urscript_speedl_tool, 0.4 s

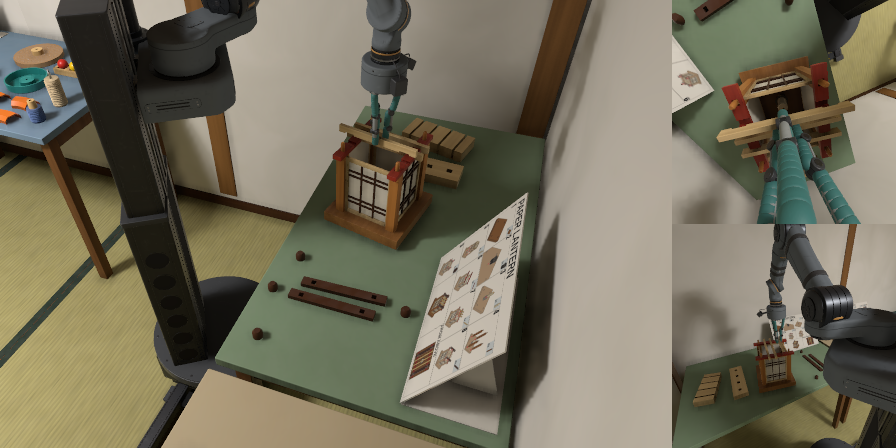R 106 727 1076, -1 100 -1, -100 -1 3, 16. Base. Camera 999, 0 69 73, 100 0 0

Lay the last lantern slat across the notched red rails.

speedl(in_tool([-0.004, -0.003, 0.034, 0.00, 0.00, 0.00]), a=5)
rq_move(255)
set_base([0.000, 0.000, 0.000])
